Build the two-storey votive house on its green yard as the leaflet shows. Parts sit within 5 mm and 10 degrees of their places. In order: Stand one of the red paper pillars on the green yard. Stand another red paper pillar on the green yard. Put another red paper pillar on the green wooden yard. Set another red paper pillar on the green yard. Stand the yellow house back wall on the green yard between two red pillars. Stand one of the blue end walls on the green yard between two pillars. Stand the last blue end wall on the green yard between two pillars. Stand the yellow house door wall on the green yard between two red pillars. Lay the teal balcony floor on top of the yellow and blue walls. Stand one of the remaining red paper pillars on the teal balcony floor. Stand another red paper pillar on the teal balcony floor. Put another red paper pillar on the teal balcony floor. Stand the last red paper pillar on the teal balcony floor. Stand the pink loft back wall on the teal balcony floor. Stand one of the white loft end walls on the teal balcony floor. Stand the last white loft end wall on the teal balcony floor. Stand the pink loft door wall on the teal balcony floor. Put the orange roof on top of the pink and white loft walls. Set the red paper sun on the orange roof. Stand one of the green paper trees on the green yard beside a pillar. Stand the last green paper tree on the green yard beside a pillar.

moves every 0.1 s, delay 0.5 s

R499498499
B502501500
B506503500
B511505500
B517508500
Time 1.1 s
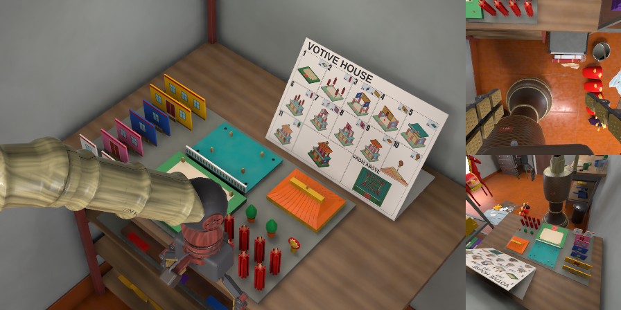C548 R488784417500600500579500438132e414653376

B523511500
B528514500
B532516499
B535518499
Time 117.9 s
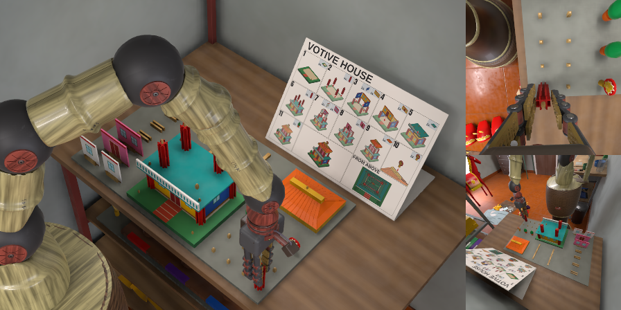C548 R515840468500600500567500574023e466680453

R497466503
R493456507
R486452517
R478456529
R471466540
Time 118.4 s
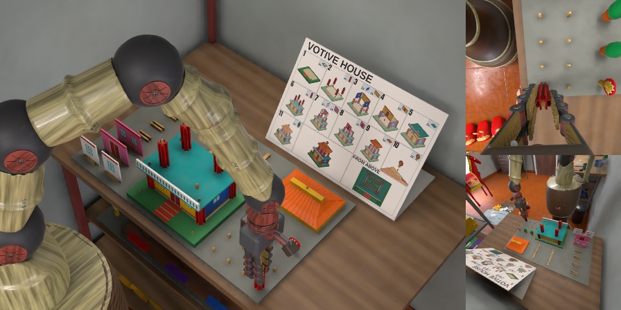C548 R515839468500600500567500574021e465679453

R467476547
R463482551
R462483553
R462484552501499501500
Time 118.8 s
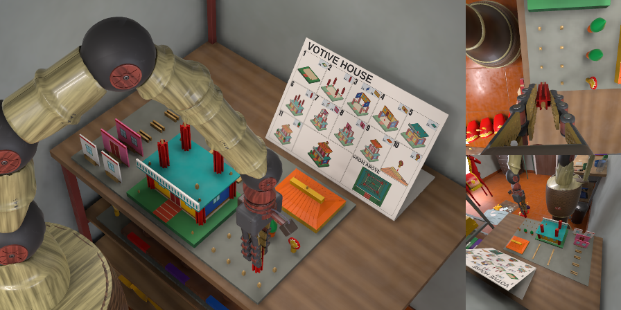C548 R511820473501600500567499574021e450666453

R463485549
R469487542
R475490534
R481498526
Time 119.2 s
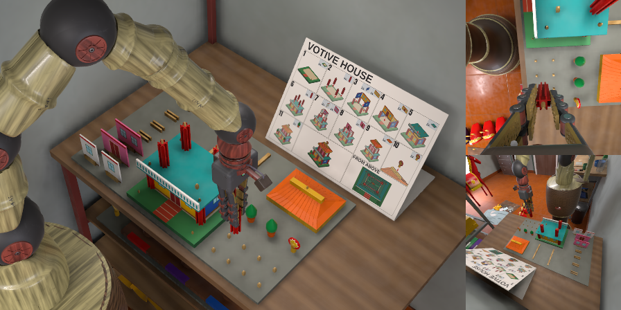C548 R499811491501600500567500574021e441662457

R486505519
R492509510
R497510503501500501500
hold
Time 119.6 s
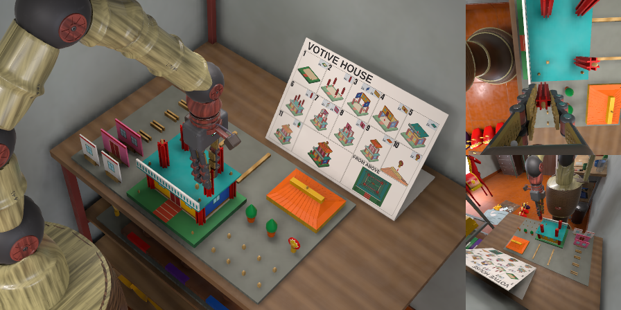C548 R485805512501600499567500574021e432659463

R500501499
hold
hold
hold
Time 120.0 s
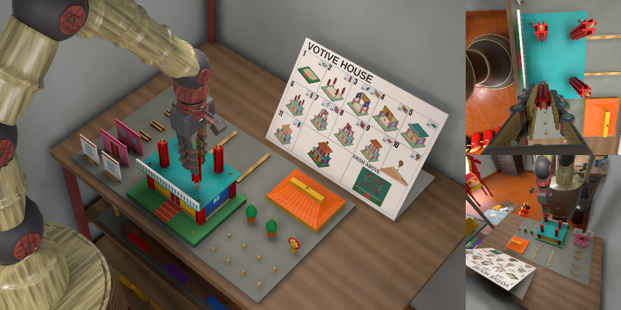C548 R478807521500600500567500574021e431661468

hold
R501498498
R501498497
hold
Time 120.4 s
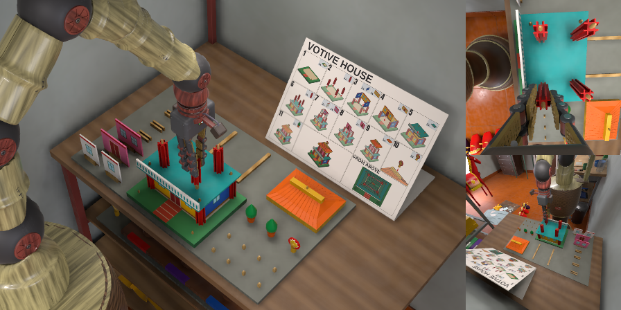C548 R478809521500600500567500574021e432661469

hold
hold
R500502499
R499506499
R499509499
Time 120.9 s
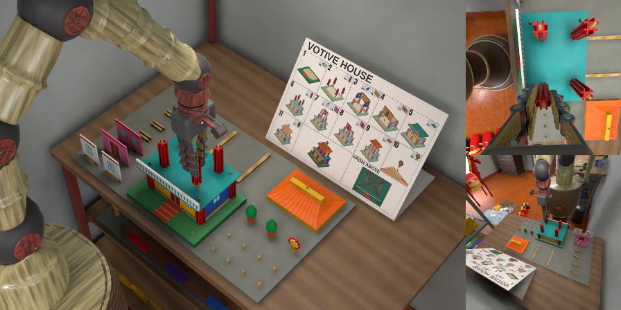C548 R479809521500600501567500574021e432661469

R500510499
R500509499
R500507499
R500503499500500499500
hold
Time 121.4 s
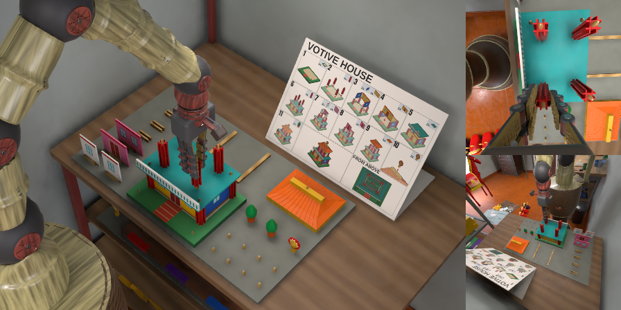C548 R478811521500600500567500574021e433662469

hold
hold
R500499499500500500511
hold
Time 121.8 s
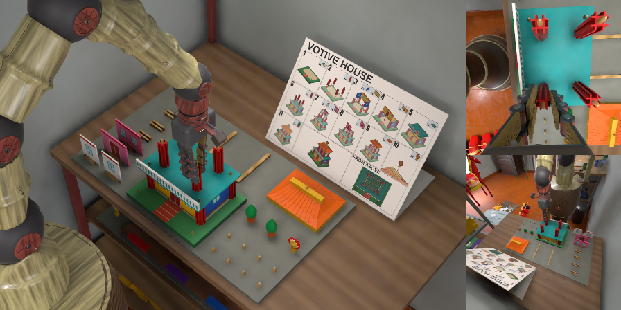C548 R478815521500600500567500574022e434664472

hold
hold
hold
hold
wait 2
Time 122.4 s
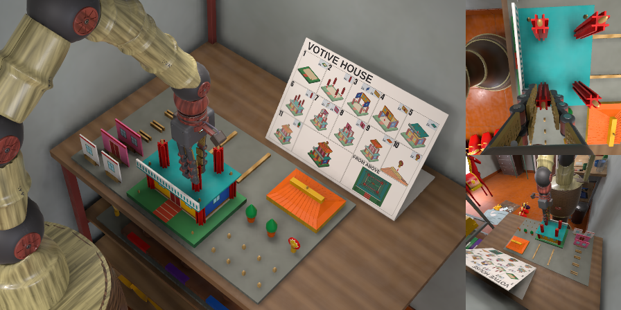C548 R478815521500600500567500574021e434664472

R500495498
R500488498
R500477499
R499466500
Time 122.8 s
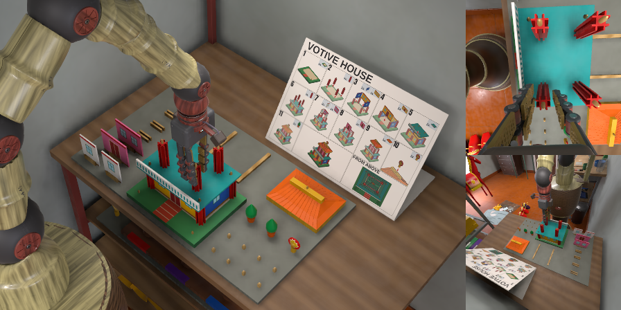C548 R478815521500600500567500574033e434664472

R495463504
R489466511
R483478519500500501487
R478491527
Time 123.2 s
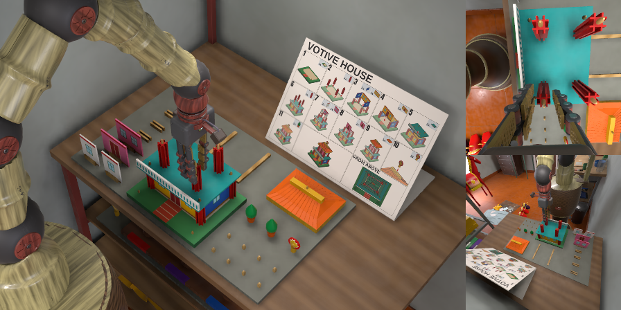C548 R478812521500600500567500574033e433663471

R472502533
R465508539
R461511544
R458512546
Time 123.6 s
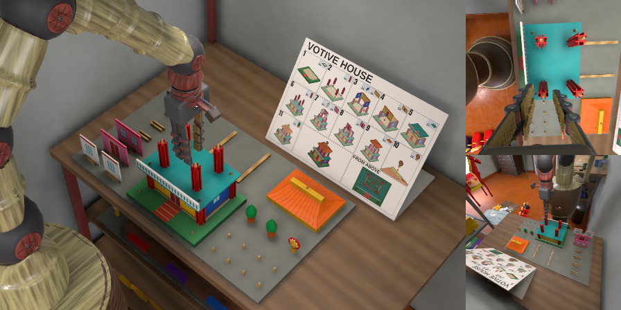C548 R475798524501600500567499574033e427657465

R458512547
R458512547
R460514545
R463518542
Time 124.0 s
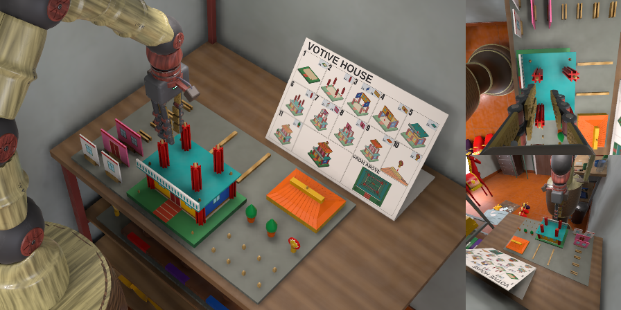C548 R462799540500600500567500574022e423659472

R469526535
R477537527502501500500
R486541517
R493539507
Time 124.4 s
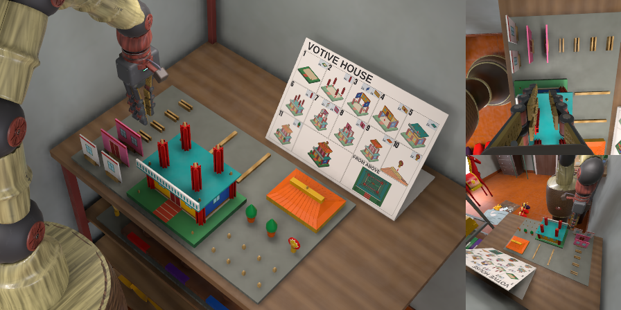C548 R444805561500600499567500574020e419664486

R499530501
R500519498
R501508499
R500502498
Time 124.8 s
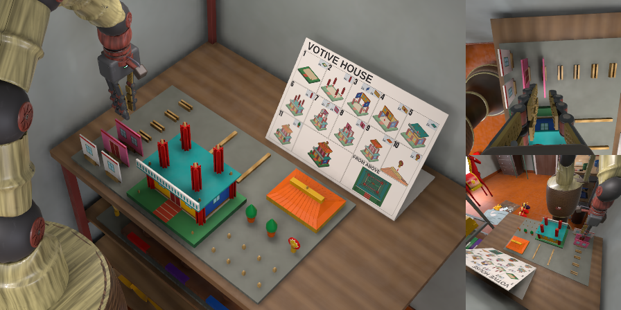C548 R431821576501600500567500574020e415677503

hold
R500499499
hold
R501501499
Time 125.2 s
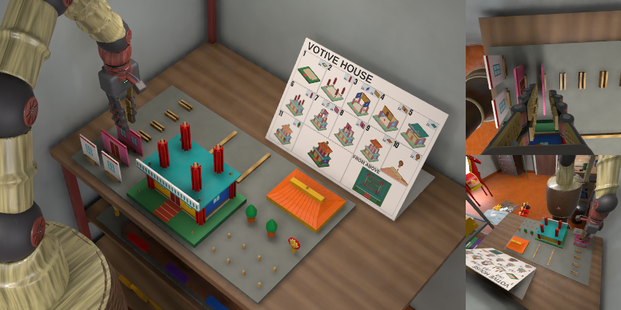C548 R431830577500600501567499574020e416682508

R501505499
R500511498
R500516498
R500515499500499500500
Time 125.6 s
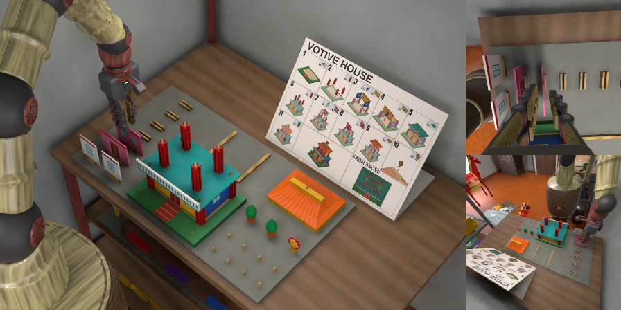C548 R431831577500600501567499574020e416682508

R500511499
R500505499500500500480
R500502498
R500501499
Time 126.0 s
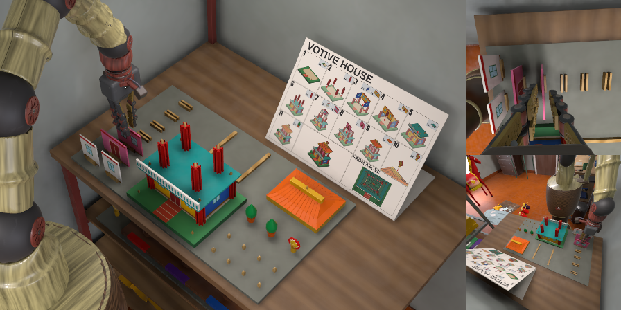C548 R431835577500600501567499574020e416684509

hold
hold
hold
hold
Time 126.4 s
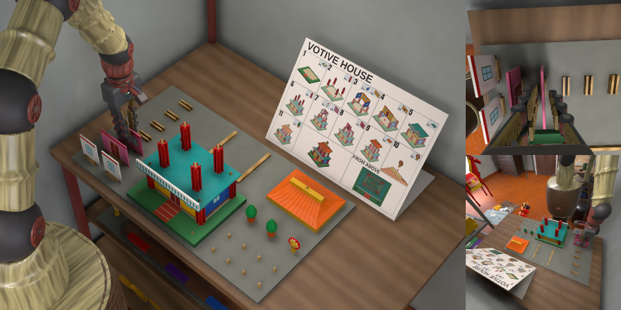C548 R431840577500600500567500574020e417688512

hold
hold
R500490498
R500480498
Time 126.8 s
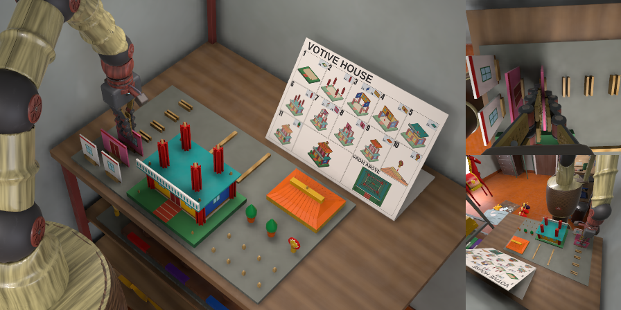C548 R431840577500600500567500574003e417689513

R500464499
R501451498
R505440496
R512437491
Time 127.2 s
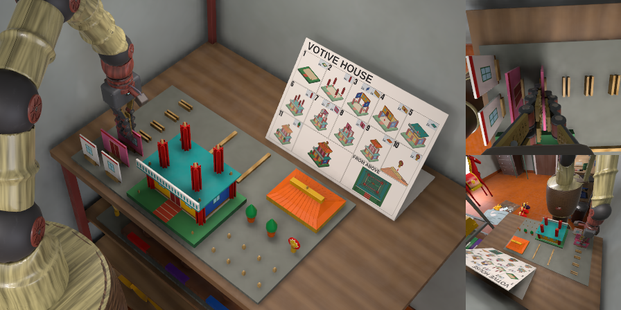C548 R431840577500600500567500574003e417689513

R525440483
R536449475
R545458470
R550465467
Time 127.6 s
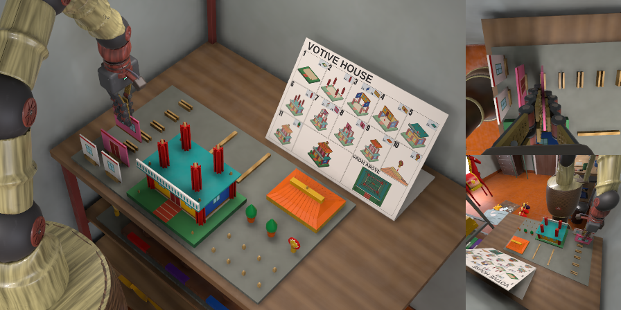C548 R431824577500600501567499574003e416680506

R552469466
R550471466
R545474470
R539478473
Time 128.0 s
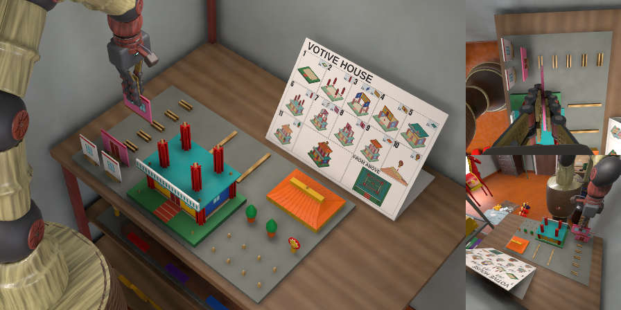C548 R445798567500600501567499574003e419665488

R535488476500500499500
R532498478
R524513483
R516523489
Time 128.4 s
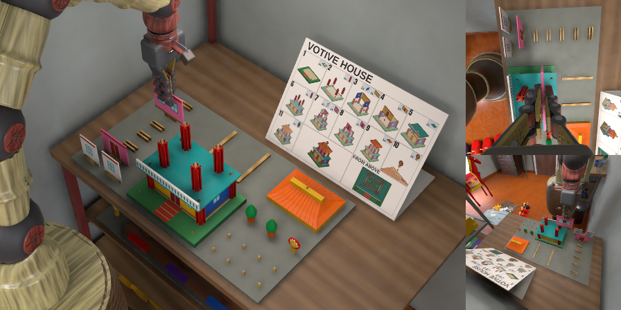C548 R464788555500600501567499574003e423660479

R507522494
R502514497
R499506498
hold
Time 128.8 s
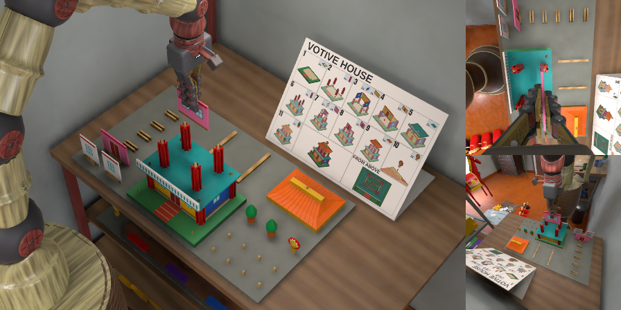C548 R478784546500600502567499574003e427658473

hold
hold
R501502499
R501506499
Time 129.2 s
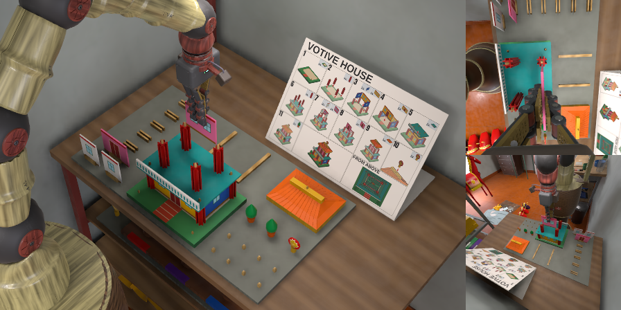C548 R481793544500600501567499574003e431661475

R501512499
R500516499500500500500
R500524498
R500529498
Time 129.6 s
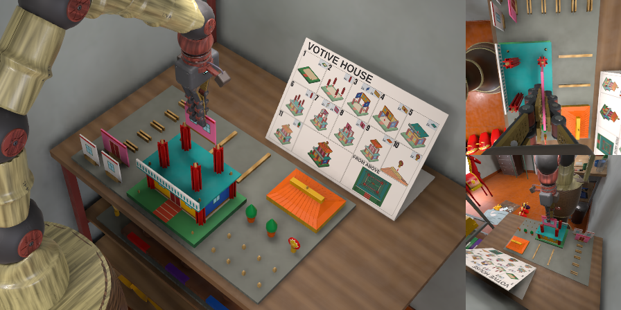C548 R481793544501600501567499574003e431661475

R500530498
R500527499
R500520498
R500512498
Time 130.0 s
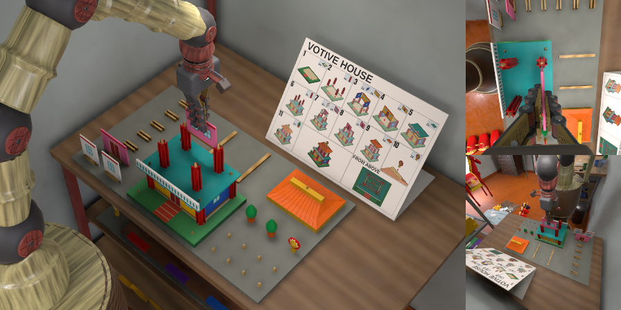C548 R481802544500600501567499574003e433665479

hold
R500500498
hold
R500499499
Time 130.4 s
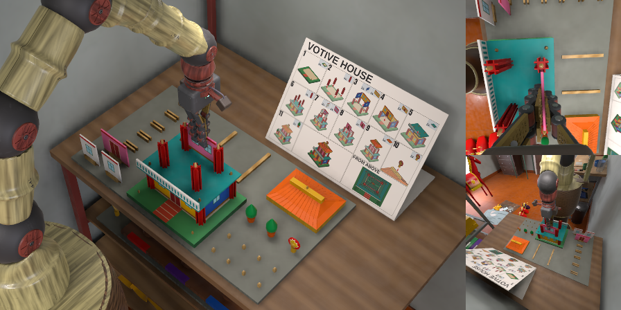C548 R481813544500600500567500574003e436669483

R500499499500500500510
hold
hold
hold
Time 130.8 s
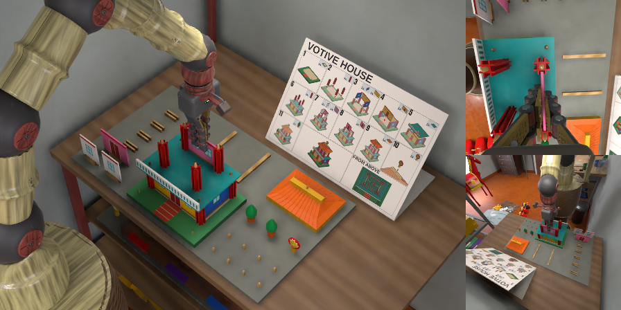C548 R481815544501600501567499574003e437671484

hold
hold
hold
hold
R500497499
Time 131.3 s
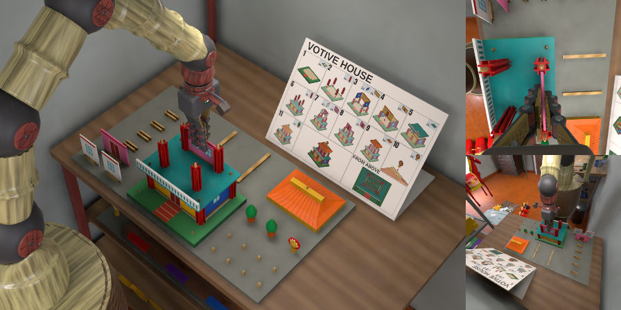C548 R481815544501600501567499574003e437671485

R500491499
R500483499
R499471498
R496461499
R487460500
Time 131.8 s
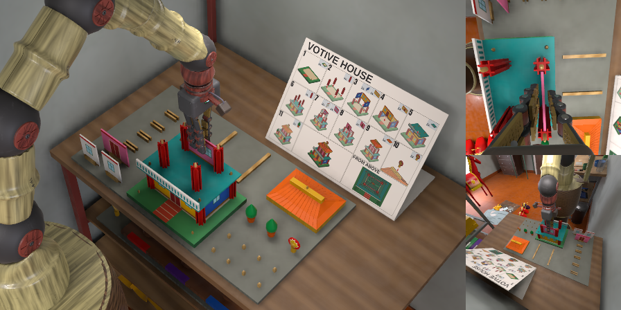C548 R481815544501600501567499574016e437671485

R476467501499500500504
R466481503
R459495504500500501500
R452508504
